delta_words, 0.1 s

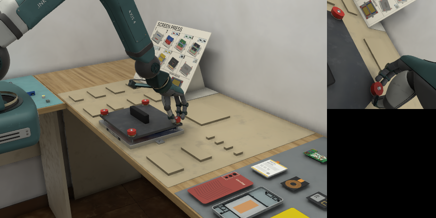R 25 512 1231, 12 99 -7, 62 -2 79, 29, tips 10 25 124, 25 69 125, 7 70 125. Base. Camera 568, -1 36 93, 100 3 0

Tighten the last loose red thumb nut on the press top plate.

R left 2 down 1 tipnear 8 ccw 19 tipright 15 open 2t504499501i499500500m500500500 B500500500
